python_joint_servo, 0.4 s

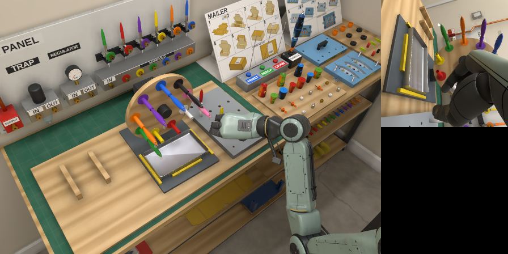R joints 101 16 122 44 -86 -75, 127 -575 927, 2 -68 -73, 93 -26 27, 16, tips 20 32 149, 20 81 150, 8 52 89, -14 48 79. Torso joints 513. Base. Camera 517 27 1732, -28 -61 -74, -92 39 3
arm.servo_j([1.766, 0.281, 2.124, 0.775, -1.496, -1.309])
arm.gripper.move(0.016)
arm.move_thumb(0.020, 0.032, 0.149)
arm.move_index(0.020, 0.081, 0.150)
arm.move_middle(0.008, 0.052, 0.089)
arm.move_ring(-0.014, 0.048, 0.079)
torso.move(0.513)
base.move(0.000, 0.000, 0.000)

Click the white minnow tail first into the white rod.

arm.servo_j([1.769, 0.571, 1.788, 0.684, -1.637, -1.054])
arm.move_thumb(0.021, 0.032, 0.149)
arm.move_ring(-0.014, 0.048, 0.080)
